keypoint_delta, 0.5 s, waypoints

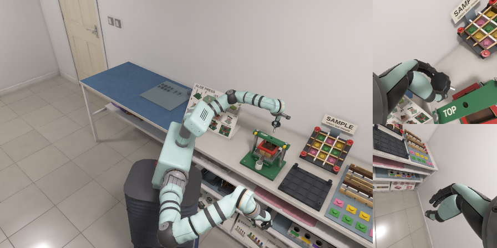R 311 928 567, -1 100 0, 100 1 -7, 17, tips 13 24 105, 20 54 105, 5 54 105. L 576 947 1268, 1 100 0, -48 0 -88, 43, tips 13 -12 104, 20 -68 105, 5 -67 105. Base. Camera 1240, 2 61 79, 100 -3 0

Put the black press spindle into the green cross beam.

R499500499497500501506500501t500500500 L481505461508499509487500486t502476494i498515498m501510497 B500500500
